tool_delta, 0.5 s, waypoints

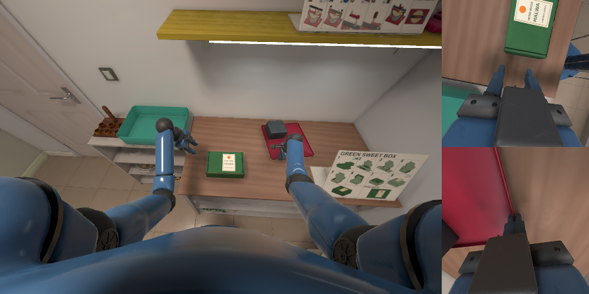R 395 858 479, 0 100 6, 6 6 -100, 4. L -149 694 451, 46 89 5, -3 7 -100, 45. Base. Camera 1735, 0 83 55, 100 0 0

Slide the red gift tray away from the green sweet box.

R511494498501501502531 L500501499500500500500 B500500500
